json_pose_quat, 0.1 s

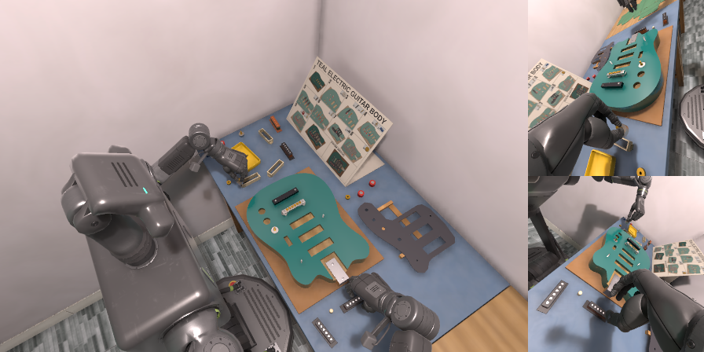R 377 -246 958, 0 0 -100, -2 100 0, 26, tips 15 26 124, 23 67 125, 6 67 126, -10 40 66, -21 39 59. L 291 304 923, 2 -2 -100, -67 74 -3, 0, tips 15 -39 124, 16 -55 126, 6 -44 66, -10 -41 59, -21 -41 53. Base. Camera 126 -319 1890, 21 50 -84, 86 -51 -9
{"right": {"position": [0.377, -0.246, 0.958], "rotation": [0.001, 0.012, -1.000, 0.002], "gripper": 0.026, "thumb": [0.015, 0.026, 0.124], "index": [0.023, 0.067, 0.125], "middle": [0.006, 0.067, 0.126], "ring": [-0.010, 0.040, 0.066], "little": [-0.021, 0.039, 0.059]}, "left": {"position": [0.291, 0.304, 0.923], "rotation": [0.007, -0.362, 0.932, -0.012], "gripper": 0.000, "thumb": [0.015, -0.039, 0.124], "index": [0.016, -0.055, 0.126], "middle": [0.006, -0.044, 0.066], "ring": [-0.010, -0.041, 0.059], "little": [-0.021, -0.041, 0.053]}, "base": [0.000, 0.000, 0.000]}

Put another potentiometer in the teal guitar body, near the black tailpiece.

{"right": {"index": [0.024, 0.067, 0.125], "ring": [-0.010, 0.041, 0.066]}, "left": {"position": [0.297, 0.245, 0.924], "rotation": [0.006, -0.313, 0.949, -0.022], "thumb": [0.017, -0.048, 0.121], "index": [0.018, -0.046, 0.122], "middle": [0.006, -0.045, 0.064], "ring": [-0.010, -0.042, 0.057], "little": [-0.021, -0.042, 0.052]}}
